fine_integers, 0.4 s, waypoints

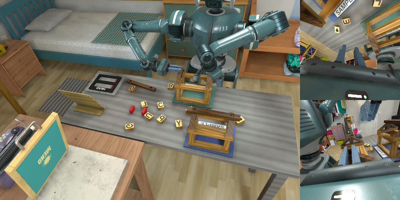R 278 -135 210, -6 100 -1, 100 6 1, 11. L 404 93 264, -26 28 -93, -73 -68 0, 25. Base. Camera 1253 183 1001, -62 -35 -70, -38 92 -12
27824,-13486,20973,-11684,-12462,-11690,1133,40388,9262,26395,-26957,11659,5291,2532,0,0,0

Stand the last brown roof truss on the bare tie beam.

28002,-13638,19411,-11986,-12653,-11582,0,40436,9215,26392,-26931,11671,5298,2532,-11,-1,0
